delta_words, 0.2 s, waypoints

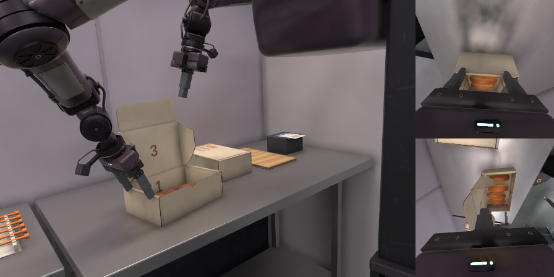R -78 50 956, -28 96 -8, 72 15 -67, 0. L -200 277 766, 29 90 32, -73 0 68, 88. Base. Camera 367, -1 20 98, 100 7 0

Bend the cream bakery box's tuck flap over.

R left 56 up 11 near 4 tipaway 2 tipright 3 open 1 L right 2 down 9 near 1 tipnear 1 open 1 B500500500
